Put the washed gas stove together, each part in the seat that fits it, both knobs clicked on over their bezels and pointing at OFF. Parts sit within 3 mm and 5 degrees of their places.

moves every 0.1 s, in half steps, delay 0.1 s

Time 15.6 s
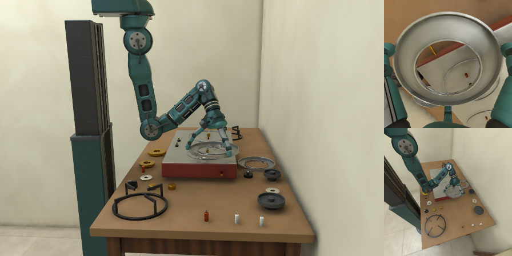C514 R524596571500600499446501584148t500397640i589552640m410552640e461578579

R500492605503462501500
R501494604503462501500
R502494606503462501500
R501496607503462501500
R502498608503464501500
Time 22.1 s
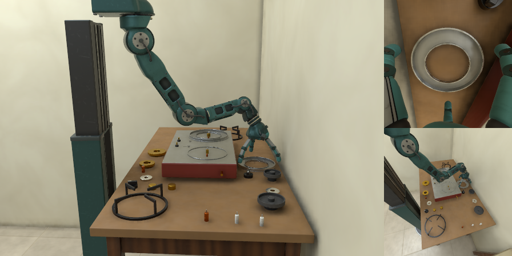C514 R574621602500600500412500547148t500405646i583548646m417548645e495565591

R500534500500504500500t500506504
R500524500i495497503m505497503
Rt500502502i496498503m504498503
Rt500502502i496498503m504498503
Rt500503502i496498503
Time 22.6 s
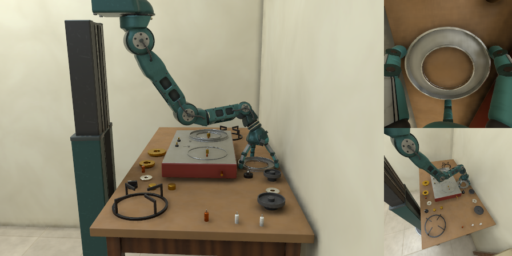C514 R574625602500600500412500548148t500410650i577544650m422545649e496565591

R500500500t500504502i499499500m504498503
Rt500501500i497498501m502499501
Rt500506502i489493504m510494504
Rt500513504i479488507m519489506
R500496500t500519505i473484508m525485507
R500478500
R500452500i474485507
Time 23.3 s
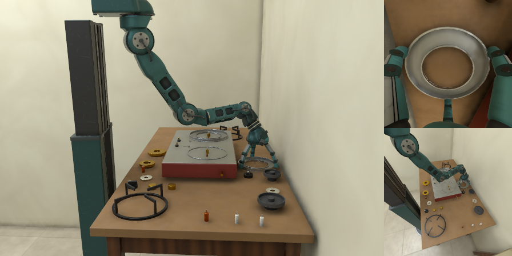C514 R574624602500600500412500548148t500412650i575543651m424544651e496565591

R497426499
R489412497
R468418493
R444436489499502503500
R418450484499506503500
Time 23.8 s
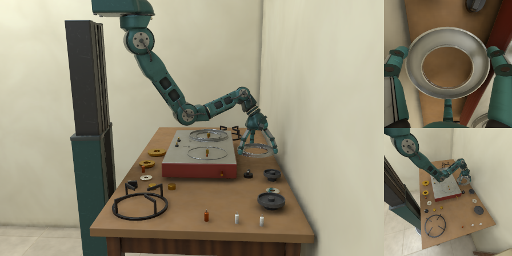C514 R570605601501600500412500548148t500413650i575543651m424544651e493567590

R402460479498506501500
R392472478500506500500
R389480478501506502500
R388490476499506503500
R389498478499506503500
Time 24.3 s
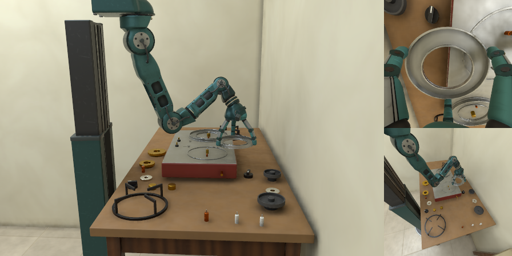C514 R543596596501600500415500553148t500413650i575543651m424544651e473575585

R393510477499506503500
R402522479499506503500
R430532484
R460534491
R484524496
